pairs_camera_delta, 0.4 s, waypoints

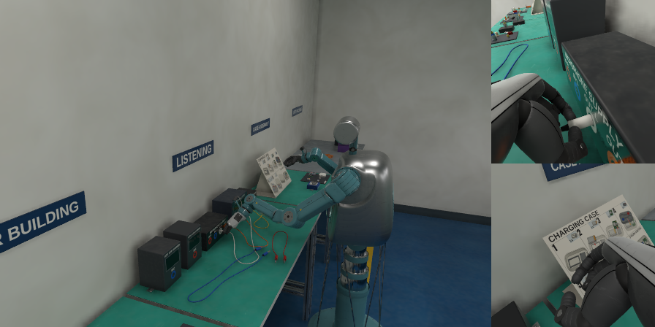R 251 12 2356, -84 55 3, -14 -26 96, 7, tips 18 31 106, 18 63 108, 6 44 74. L -114 368 1902, -53 75 39, 32 -24 92, 1, tips 16 -35 106, 18 -58 108, 6 -45 62. Base. Camera 1710, 1 -97 -26

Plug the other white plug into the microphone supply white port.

R: position x=+1 y=+0 z=+0 rotation rx=+0.4 ry=-0.2 rz=+0.3 grip=+1 thumb thumb_x=+0 thumb_y=+0 thumb_z=+1 index index_x=+0 index_y=+0 index_z=+0 middle middle_x=+0 middle_y=+0 middle_z=+0 | L: position x=+8 y=-13 z=-7 rotation rx=-0.2 ry=+0.2 rz=-0.2 grip=+4 thumb thumb_x=+2 thumb_y=+4 thumb_z=+0 index index_x=+7 index_y=-3 index_z=+1 middle middle_x=+0 middle_y=+1 middle_z=+1 | base forward=+0 left=+0 turn_left=+0.0
